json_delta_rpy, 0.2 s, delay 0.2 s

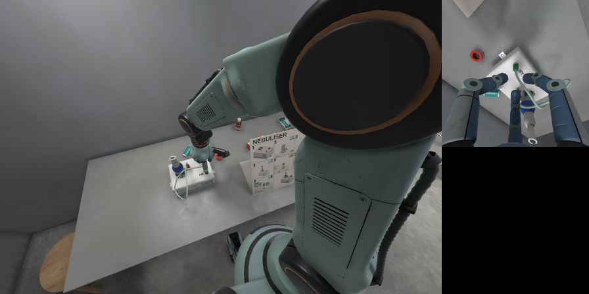R 345 202 186, 1 -1 -100, -49 87 -1, 31, tips 0 -23 146, 20 12 146, -21 12 147. Base. Camera 42 196 730, 56 -11 -82, -20 -98 0

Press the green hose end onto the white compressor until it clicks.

{"arm": {"position": {"x": -11.6, "y": -19.6, "z": 13.0}}}
